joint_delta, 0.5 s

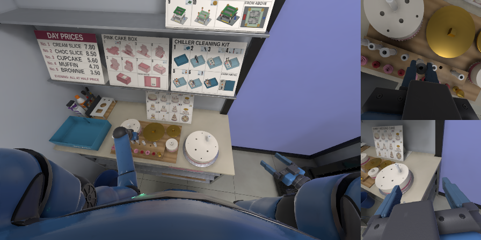R joints 78 -1 107 70 -111 -81, 332 -464 291, 81 42 -41, 46 -89 1, 94. L joints 23 -1 103 6 -83 -18, 479 361 146, 34 3 -94, 9 -100 0, 23. Torso joints 845. Base. Camera 103 5 940, 58 4 -82, 7 -100 0

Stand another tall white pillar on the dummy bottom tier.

L378495609477404569477 B500500500
